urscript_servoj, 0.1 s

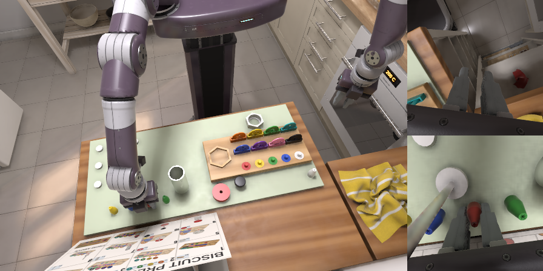R joints 17 86 7 44 0 43 -17, 568 -340 29, 1 0 -100, 0 100 0, 20. L joints 23 42 30 90 -7 24 -52, 389 343 117, -12 0 -99, 57 82 -6, 22. Torso joints 893. Base. Camera 824 -169 776, -53 5 -85, 19 98 -6
servoj([0.2923, 1.4991, 0.1146, 0.7698, 0.0073, 0.7516, -0.2957]) # right
rq_move(200) # right
servoj([0.4091, 0.7406, 0.5302, 1.5629, -0.1241, 0.4158, -0.9012]) # left
rq_move(196) # left
set_torso([0.893])
set_base([0.000, 0.000, 0.0000])

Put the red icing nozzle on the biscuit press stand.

servoj([0.2793, 1.4050, 0.1430, 0.8456, -0.0024, 0.7362, -0.2756]) # right
rq_move(213) # right
servoj([0.4099, 0.7404, 0.5303, 1.5633, -0.1237, 0.4154, -0.9024]) # left
